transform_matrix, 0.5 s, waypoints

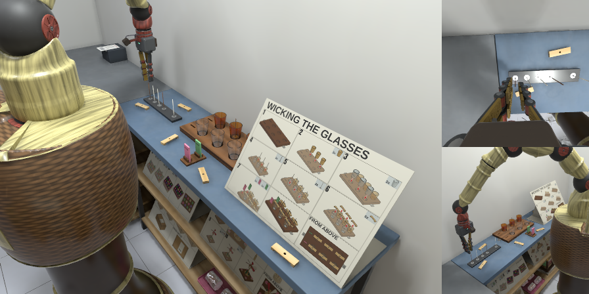R 623 325 119, 0 0 -100, -27 -96 0, 14. Camera -273 -730 666, 66 49 -57, 60 -80 1
matrix: 0.963 -0.271 -0.002 0.623 -0.271 -0.963 0.003 0.325 -0.003 -0.002 -1.000 0.119; gripper: 0.014

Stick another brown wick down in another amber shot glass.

matrix: 0.963 -0.271 -0.003 0.623 -0.271 -0.963 0.002 0.324 -0.003 -0.001 -1.000 0.094
